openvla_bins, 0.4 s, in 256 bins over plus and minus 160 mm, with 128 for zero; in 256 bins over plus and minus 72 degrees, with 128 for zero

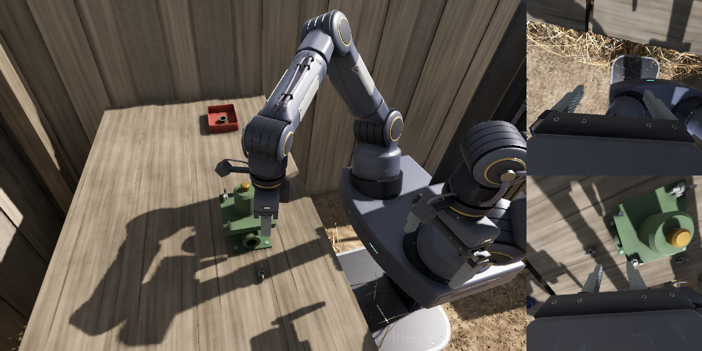R 7 102 678, 0 75 66, 5 -66 75, 44. L 306 138 552, 0 75 66, -29 -64 72, 110. Base. Camera 641, 0 -75 -66

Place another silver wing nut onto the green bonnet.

121 183 117 128 115 117 101 128 129 128 128 128 128 255 128 128 128
